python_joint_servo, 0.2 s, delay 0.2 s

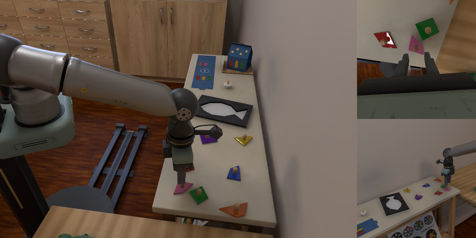R joints -91 -60 -115 91 -57 68 2, 410 -433 65, 0 0 -100, -23 -97 0, 34. Torso joints 476. Base. Camera 233 -899 621, 28 75 -60, 94 -34 0
arm.servo_j([-1.595, -1.040, -2.015, 1.584, -0.996, 1.187, 0.034])
arm.gripper.move(0.034)
torso.move(0.476)
base.move(0.000, 0.000, 0.000)

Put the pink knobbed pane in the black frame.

arm.servo_j([-1.626, -1.090, -2.057, 1.578, -1.039, 1.142, 0.058])
